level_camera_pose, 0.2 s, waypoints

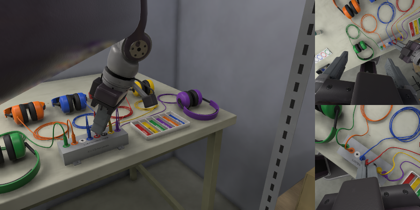R -143 267 497, -41 91 8, 19 0 98, 7. L -307 35 517, 0 100 0, 99 0 -10, 94. Camera 328, 0 39 92, 100 0 0
R464567374459591508519500598007 L423509379500600500599500490094

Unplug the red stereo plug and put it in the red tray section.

R464559374458591508519500598000
